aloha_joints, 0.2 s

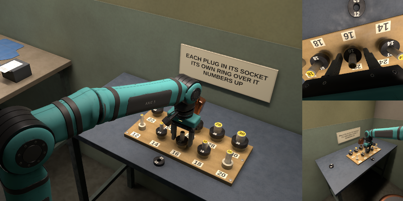R joints 17 0 106 0 74 -14, 620 -175 33, 0 0 -100, 7 100 0, 58. Camera -194 -516 830, 71 41 -58, 50 -86 0
[0.303, -0.003, 1.852, -0.002, 1.289, -0.236, 0.53]

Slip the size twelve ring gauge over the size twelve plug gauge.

[0.302, -0.003, 1.851, -0.002, 1.289, -0.236, 0.53]
